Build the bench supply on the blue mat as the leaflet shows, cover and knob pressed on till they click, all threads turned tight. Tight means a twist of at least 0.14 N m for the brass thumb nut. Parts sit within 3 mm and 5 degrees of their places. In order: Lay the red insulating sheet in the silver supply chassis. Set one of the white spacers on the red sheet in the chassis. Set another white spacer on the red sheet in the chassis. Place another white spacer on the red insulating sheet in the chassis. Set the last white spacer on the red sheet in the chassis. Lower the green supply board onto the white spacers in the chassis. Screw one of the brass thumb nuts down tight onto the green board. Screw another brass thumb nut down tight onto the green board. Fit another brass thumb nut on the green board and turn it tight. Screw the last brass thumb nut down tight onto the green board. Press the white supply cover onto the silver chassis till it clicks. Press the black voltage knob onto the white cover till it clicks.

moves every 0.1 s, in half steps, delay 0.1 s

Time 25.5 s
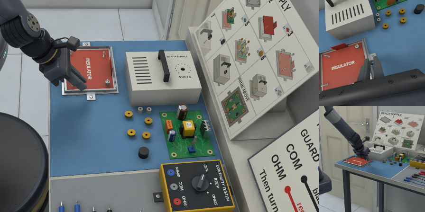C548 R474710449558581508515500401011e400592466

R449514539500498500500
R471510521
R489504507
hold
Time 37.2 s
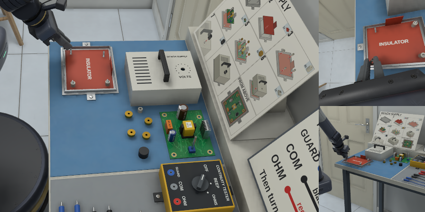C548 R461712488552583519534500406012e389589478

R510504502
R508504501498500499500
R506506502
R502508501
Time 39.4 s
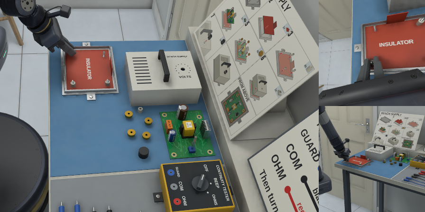C548 R463719489553583519534500406015e400591478

hold
hold
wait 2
R498482499
R496466500
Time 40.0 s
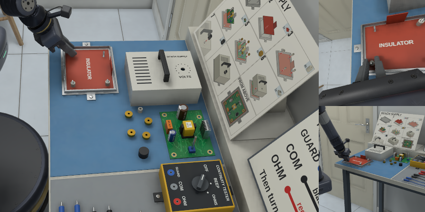C548 R463719489553583519534500406017e401591478

R496458500
R498458499499500502500
R498460499
R496458499
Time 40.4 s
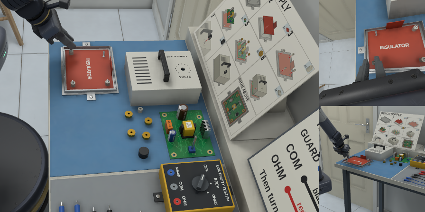C548 R463710489553583519534499406017e388589478

R505454491499496502500
R521448478499488502500
R535458464500478500500
R545478453500468500500
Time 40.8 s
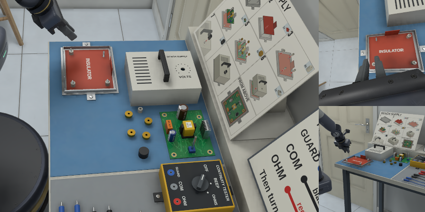C548 R465700487552583521538499408017e378589478

R554492448500462500503
R556498446501462498500
R556500446501462498500
R556500446500462500500
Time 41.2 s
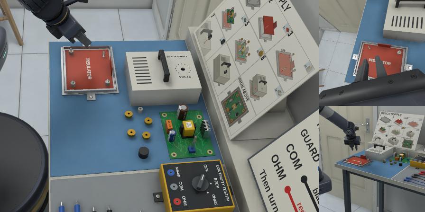C548 R476697477545583534561500421020e391589475

R554498448500464500500
R553498445500464500500
R551500444498464499500
R553500445499462497500
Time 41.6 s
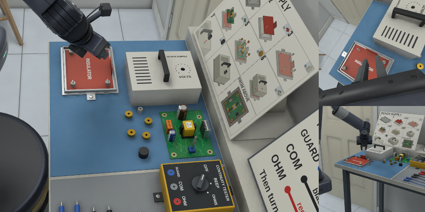C548 R489697463532583547583500444020e412596463

R553498445501462498500
R552498447500464500500
R553500445500462500500
R553498445500462500500
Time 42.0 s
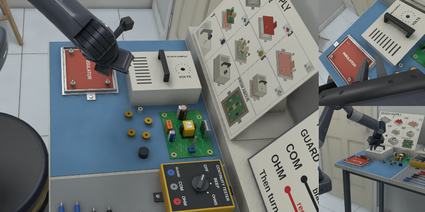C548 R500697453520582553594500466020e424604455

R551500444500464500500
R548502445500464500500
R541520453501468498500
R532548465501478498500
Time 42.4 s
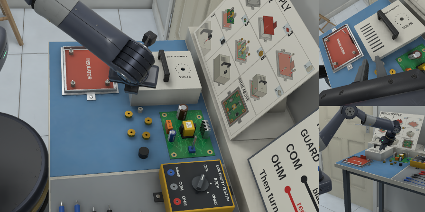C548 R511698441503582557600501494020e439619446

R520564480500488500500
R507564492
R500546500
R500522500
